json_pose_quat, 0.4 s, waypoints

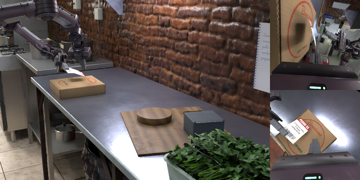R 580 -12 150, 27 37 -89, 81 -59 -1, 0. L 509 102 123, 5 -98 -20, 14 -20 97, 0. Base. Camera 121 -1757 519, 39 88 -27, 92 -40 -1
{"right": {"position": [0.580, -0.012, 0.150], "rotation": [0.110, -0.866, -0.441, -0.209], "gripper": 0.000}, "left": {"position": [0.509, 0.102, 0.123], "rotation": [0.630, 0.773, 0.071, -0.026], "gripper": 0.000}, "base": [0.000, 0.000, 0.000]}

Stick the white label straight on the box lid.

{"right": {"position": [0.585, -0.004, 0.144], "rotation": [0.110, -0.865, -0.441, -0.213]}, "left": {"position": [0.505, 0.093, 0.119], "rotation": [0.629, 0.774, 0.056, -0.047]}}
